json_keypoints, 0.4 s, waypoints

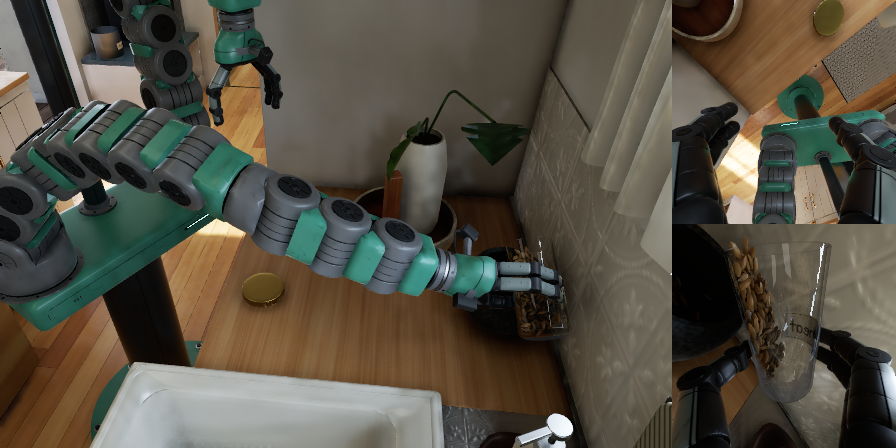R 952 116 1059, 76 55 -34, 50 -16 85, 62, tips 0 -39 145, 12 40 146, -12 39 146. L 370 133 1191, 0 0 -100, -22 -98 0, 100, tips 0 59 145, 12 -58 147, -12 -58 147. Camera 1010 -478 1600, -45 64 -62, 81 58 1
{"right": {"points": [860.5, 49.9, 1099.8, 931.3, 122.8, 1023.9, 972.1, 109.8, 1093.7], "thumb": [0.0, -39.5, 144.7], "index": [11.5, 39.5, 146.3], "middle": [-11.5, 39.4, 146.3]}, "left": {"points": [370.6, 132.9, 1311.5, 357.4, 74.1, 1191.5, 383.4, 191.7, 1191.5], "thumb": [0.0, 59.3, 145.4], "index": [11.5, -58.0, 146.8], "middle": [-11.5, -58.5, 146.8]}}

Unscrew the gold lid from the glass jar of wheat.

{"right": {"points": [861.9, 47.3, 1100.2, 934.1, 122.0, 1031.3, 969.5, 108.8, 1087.3], "thumb": [0.0, -2.5, 132.8], "index": [11.5, 10.1, 139.6], "middle": [-11.5, 8.3, 139.3]}, "left": {"points": [369.9, 133.3, 1311.7, 357.2, 74.3, 1191.8, 383.6, 191.9, 1191.7], "thumb": [0.0, 59.6, 145.4], "middle": [-11.5, -58.4, 146.8]}}
